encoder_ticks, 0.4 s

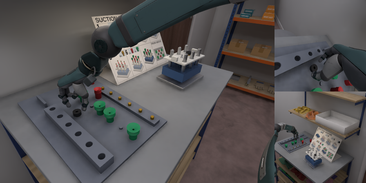R joints -30 37 84 22 0, 632 351 49, 0 0 -100, 86 50 0, 24, tips 15 20 124, 15 73 125, 6 44 74. Torso joints 480. Base. Camera 224 507 365, 57 -62 -54, -71 -70 5
1704,2473,3004,2296,2049,24,15,20,124,15,73,125,6,44,74,480,0,0,2048

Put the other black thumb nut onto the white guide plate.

1704,2492,3018,2263,2049,15,15,26,124,15,66,125,6,44,73,480,0,0,2048
